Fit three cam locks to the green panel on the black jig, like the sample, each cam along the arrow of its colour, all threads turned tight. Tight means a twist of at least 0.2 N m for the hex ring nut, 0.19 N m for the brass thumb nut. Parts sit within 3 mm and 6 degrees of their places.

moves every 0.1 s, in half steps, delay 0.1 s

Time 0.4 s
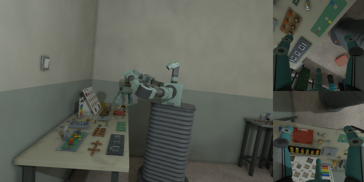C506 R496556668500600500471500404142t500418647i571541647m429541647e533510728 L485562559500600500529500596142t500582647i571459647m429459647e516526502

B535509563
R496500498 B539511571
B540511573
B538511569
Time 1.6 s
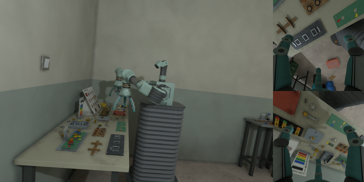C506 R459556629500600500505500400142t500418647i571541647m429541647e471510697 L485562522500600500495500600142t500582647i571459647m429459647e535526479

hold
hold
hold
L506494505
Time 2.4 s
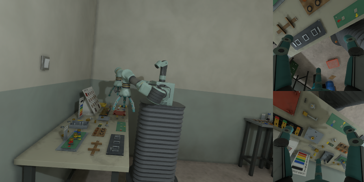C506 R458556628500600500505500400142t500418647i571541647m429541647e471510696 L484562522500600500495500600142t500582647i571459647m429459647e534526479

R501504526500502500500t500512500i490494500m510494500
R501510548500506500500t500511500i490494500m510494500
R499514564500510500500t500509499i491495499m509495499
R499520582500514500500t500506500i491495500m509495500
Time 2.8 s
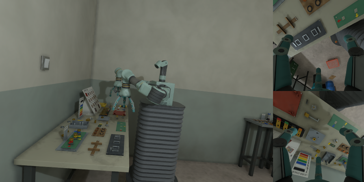C506 R458558633500600500503500400123t500430647i560535647m440535647e472511700 L484563522500600500494500600142t500582647i571459647m429459647e534526479

R498522594500516500500t500505500i490495500m510495500
R497526602500518500500t500506500i490494500m510494500
R497526604500518500500t500507500i490494500m510494500
R497526604500518500500t500508500i490494500m510494500
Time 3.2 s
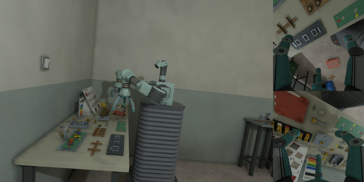C506 R457563652500600500492500400098t500439647i547527647m453527647e479515718 L484562522500600500495500600142t500582647i571459647m429459647e535526479

R499526604500516500500t500508500i490494500m510494500
R497526606500516500500t500508500i490494500m510494500
R497526606500516500500t500508500i490494500m510494500
R497526606500518500500t500508500i489494500m511494500
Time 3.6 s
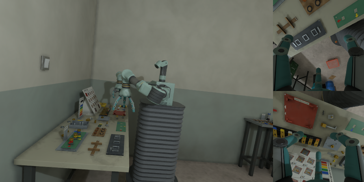C506 R456567668500600499483499401076t500448647i537521647m463521647e486518729 L484562522500600500495500600142t500582647i571459647m429459647e535526479

R497526604502518500500t500511500i489494500m511494500
R497526604502518500500t500512500i489494500m511494500
R497526604502518500500t500512500i495497500m505497500
R497526604500518500500t500512500i495497500m505497500
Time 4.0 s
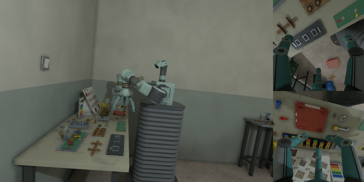C506 R456572687500600500473500404048t500461647i525515647m475515647e496522741 L484562522500600500494500600142t500582647i571459647m429459647e535526479

R497526604500518500500t500512500
R497526602500518500500t500507498i488493496m512493496
R497526604500518500500t500503500i499499500m501499500
R497526604502516502500t500502500i502501500m498501500
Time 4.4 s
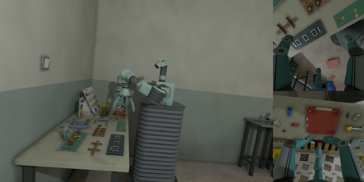C506 R455577705501600499462500408029t500473646i517510645m482510645e507525750 L484562522500600500494500600142t500582647i571459647m429459647e535526479

R497524604502516502500
R497526602502518500500
R497526602500518500500
R497526602500518500500
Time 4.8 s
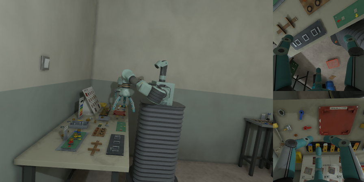C506 R454582724500600500452500412034t500475646i522512646m478513646e516527755 L484562522500600500494500600142t500582647i571459647m429459647e534526479

R497526602500516502500
R497526602502518500500
R497524602502518500500
R497524604502518500500
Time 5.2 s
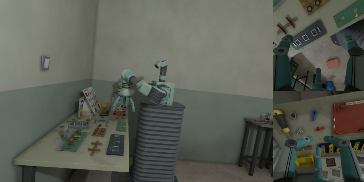C506 R454587742500600500443500418034t500475646i522513646m478513646e522529758 L484562522500600500495500600142t500582647i571459647m429459647e534526479

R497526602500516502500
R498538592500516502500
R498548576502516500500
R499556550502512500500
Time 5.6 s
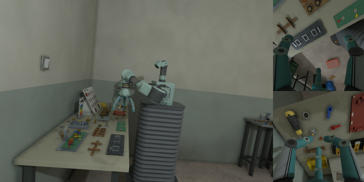C506 R453594760500600499435499424034t500475646i522513646m478513646e524531759 L484562522500600500495500600142t500582647i571459647m429459647e534526479

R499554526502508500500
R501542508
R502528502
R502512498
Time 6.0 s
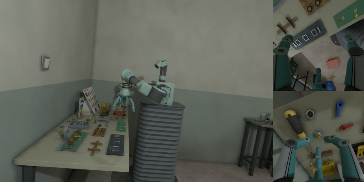C506 R453603765500600500431500427034t500475646i522513646m478513646e523534758 L484562522500600500494500600142t500582647i571459647m429459647e534526479

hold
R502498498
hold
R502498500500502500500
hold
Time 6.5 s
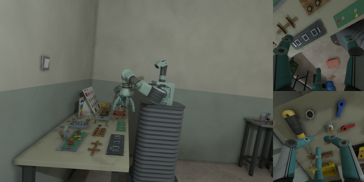C506 R453604765500600500431500427034t500475646i522513646m478513646e523535758 L484562522500600500495500600142t500582647i571459647m429459647e534526479

R502496498
R502496496500496500500
R507492491500480500500e502492500
R510490483500458500500e506488503
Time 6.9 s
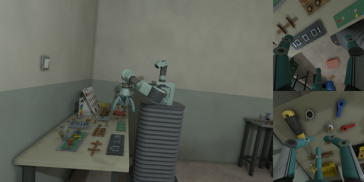C506 R453604765500600500431500428034t500475646i522513646m478513646e522535758 L484562522500600500495500600142t500582647i571459647m429459647e534526479

R515486469500430502500
R520490460500410502500
R523494456500398500500
R523502458500400500500
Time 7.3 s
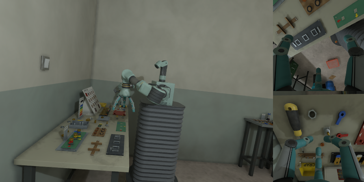C506 R455603761500600500461500408034t500475646i522513646m478513646e525533759 L484562522500600500495500600142t500582647i571459647m429459647e534526479

R518506466500416500500
R513508473500436500500
R508504485500464500500
hold
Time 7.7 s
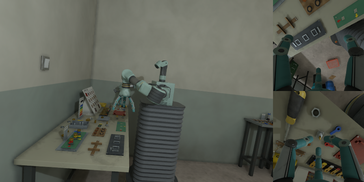C506 R458604754500600500514500401034t500475646i522513646m478513646e528533760 L484562522500600500494500600142t500582647i571459647m429459647e534526479

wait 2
R504498500500500500500
R502500500
R504512500
R502526500
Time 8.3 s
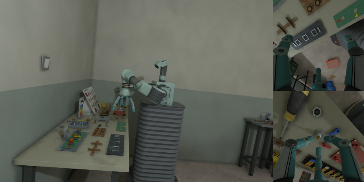C506 R458605753500600500521500402034t500475646i522513646m478513646e528533760 L484562522500600500495500600142t500582647i571459647m429459647e534526479

R504540500500498498500
R502546500
R504540500
R502530500
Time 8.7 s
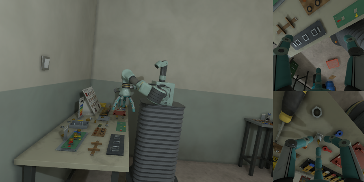C506 R458611754501600500522500402034t500475646i522513646m478513646e526535760 L484562522500600500495500600142t500582647i571459647m429459647e534526479

R502516498
hold
hold
hold
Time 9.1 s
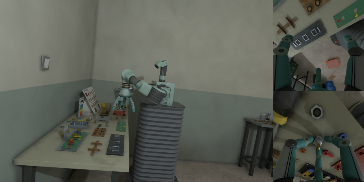C506 R458616754501600500522500402034t500475646i522513646m478513646e526536759 L484562522500600500495500600142t500582647i571459647m429459647e534526479

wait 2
R504494500
hold
R504494498
hold
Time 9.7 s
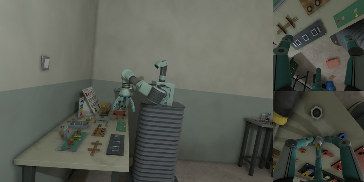C506 R459615754501600500522500402034t500475646i522513646m478513646e526536759 L484562522500600500494500600142t500582647i571459647m429459647e534526479

R502496498
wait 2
Rt500505500i496498500m504498500
hold
Rt500505500i496498500m504498500
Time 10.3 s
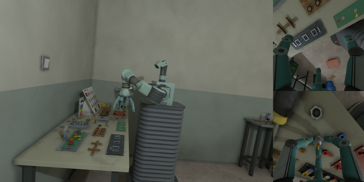C506 R459615754501600500522500402033t500476646i521512646m479512646e526536759 L484562522500600500494500600142t500582647i571459647m429459647e534526479

Rt500505500i496498500m504498500
Rt500505500i496498500m504498500
Rt500505500i496497500m504497500
Rt500505500i496497500m504497500
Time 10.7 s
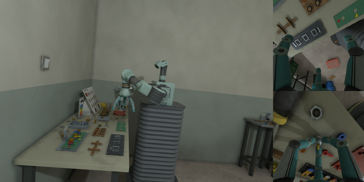C506 R459615754501600500522500402021t500483646i516510647m484510647e526536759 L484562522500600500495500600142t500582647i571459647m429459647e534526479

Rt500505500i496497500m504497500
Rt500499500i496498500m500500499
Rt500506497i493496496m508495496
Rt500519489i478488485m523486484
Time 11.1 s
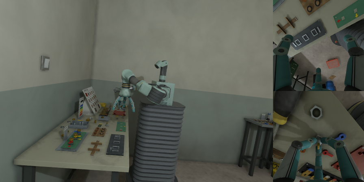C506 R459615753501600500522500402015t500485647i513507647m485509647e526536759 L484562522500600500495500600142t500582647i571459647m429459647e534526479

Rt500525485i472484478m530483478
R502486500
R502468498i474485480m528483479
R502442498
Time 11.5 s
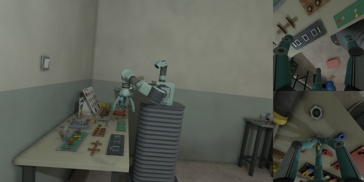C506 R459614754501600500522500402011t500487646i511507646m487508646e526536759 L484562522500600500495500600142t500582647i571459647m429459647e534526479

R500420498
R502414500
R502424500t500524485i472484478m529481477
R502450500t500527483i469482474m532480473
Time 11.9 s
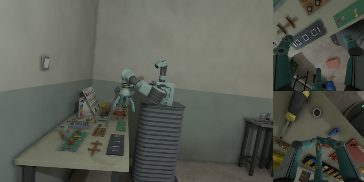C506 R459600754500600500522500402011t500487646i511507646m487508646e528532760 L484562522500600500495500600142t500582647i571459647m429459647e534526479

R500474498t500529480i466480469m535478469
Rt500530478i465479467m536478466
R502496498
hold
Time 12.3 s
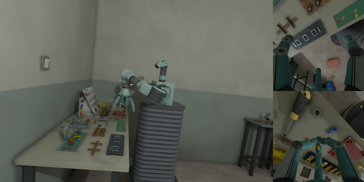C506 R458597753501600500522500402010t500488646i511507646m488508646e528531760 L484562522500600500494500600142t500582647i571459647m429459647e534526479

hold
B500502500
B500508500
B500517500
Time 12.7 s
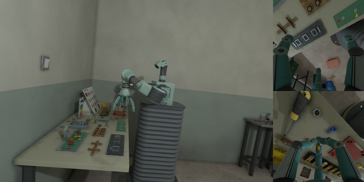C506 R459597753501600500522500402010t500488645i511507646m488508646e528531760 L484562522500600500495500600142t500582647i571459647m429459647e534526479

B500528500
B499537501
B499546501
Rt500528481i467480470m534478469 B499553501
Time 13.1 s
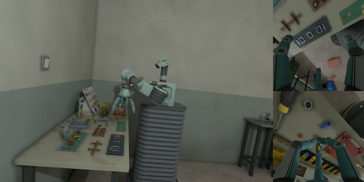C506 R459597741501600500522500402010t500488645i511507646m488508646e529531750 L485562510500600500494500600142t500582647i571459647m429459647e536526469

Rt500522486i473483478m528481477 B500559501
Rt500521487i474484479m527481479 B499564501
B499569501
Rt500522487i474484480 B499572501
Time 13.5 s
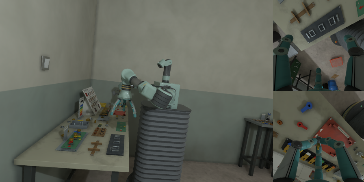C506 R460597717501600500523500403011t500487646i511506646m487508646e530531727 L487562486500600500494500600142t500582647i571459647m429459647e537526445

B499574502
B499575502
B499574501
B499572501
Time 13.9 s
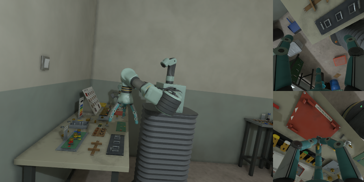C506 R462597686501600500523500403011t500487646i511506646m487507646e532531697 L490562455500600500494500600142t500582647i571459647m429459647e540526416

B499568501
B499564501
B499558501
B499552501
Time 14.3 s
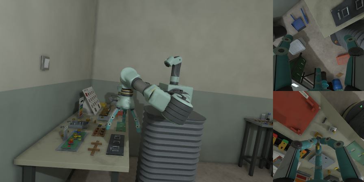C506 R464597658501600500523500403011t500487646i511506646m487507646e533531669 L492563427500600500493500600142t500582647i571459647m429459647e542526388

B500544501
B500535500
B500526500
B500516500
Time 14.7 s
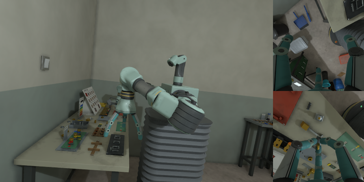C506 R465597641501600501523500403011t500487646i511506646m487507646e535531651 L494563410500600501493499600142t500582647i571459647m429459647e544526369

B500507500
hold
hold
hold
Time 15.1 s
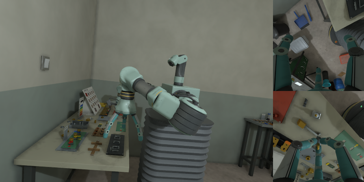C506 R465597639501600500523500403011t500487646i511506646m487507646e535531647 L494562408500600500493500600142t500582647i571459647m429459647e544526365

hold
hold
R503484486500492500500
R505476472500480500500
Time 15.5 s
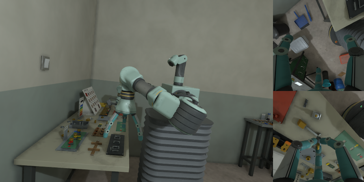C506 R465597638501600500524500403011t500487646i511506646m487507646e535531647 L494562408500600500493500600142t500582647i571459647m429459647e544526365

R510476441500458500500
R514484411500438500500
R517492379500418500500
R517496361498408500500
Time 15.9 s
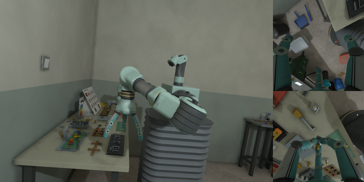C506 R466594628501600500549500413011t500487646i511506646m487507646e535530647 L494562408500600500493500600142t500582647i571459647m429459647e544526365

R520496351498402500500
R520498349498400500500t499524485i473483478m528480477
R522496352498400500500t499523487i475484480m526481479
R522498352498400500500t499523487e420494457
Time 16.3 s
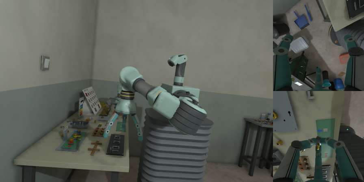C506 R469594598500600500593500463011t500487646i511506646m487507646e524531642 L494562408500600500493500600142t500582647i571459647m429459647e544526365

R520496351498400500500e413492448
R520498351498400500500t499523486e404492435
R520496351498400500500t499523486e402492421
R520498351498400500500t499523486
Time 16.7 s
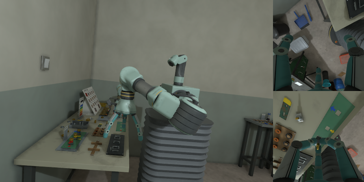C506 R472594575500600500599499517011t500487646i511506645m487507646e513530635 L494562408500600500493500600142t500582647i571459647m429459647e544526365

R520496351498400500500t499523486
R520498351498402500500t499523486
R520496351498402500500t499523486
R520498353498402502500t499523486
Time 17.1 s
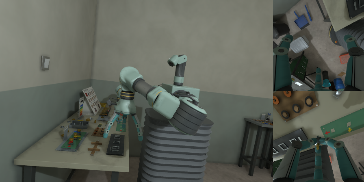C506 R475594548501600500571499571011t500487646i511506645m487507646e494528618 L494562408500600500493500600142t500582647i571459647m429459647e544526365

R520504355498400502500t499523486
R521518365498404500500
R517546399500418500500
R510570441498436500500t499526483i472482476m530480475
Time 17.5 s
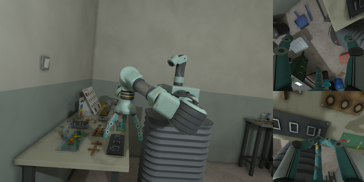C506 R478597520500600501512499599011t500487646i511506645m487507646e479527590 L494563407500600500493500600142t500582647i571459647m429459647e544526365

R504572478498460500500t499529480i469481472m533479471
R502556498t499532478i466479468m536477467
R502528502t499531478
R502510502500500502500t499527482i471482475m530479474
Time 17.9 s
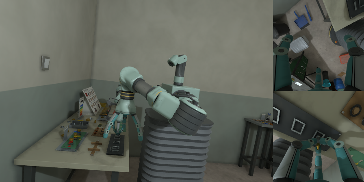C506 R478608517501600500494500600010t500487646i511506645m487507646e477532586 L494562408500600500493500600142t500582647i571459647m429459647e544526365

Rt499523486i476484481m526482480
Rt499523486
Rt499523486
hold
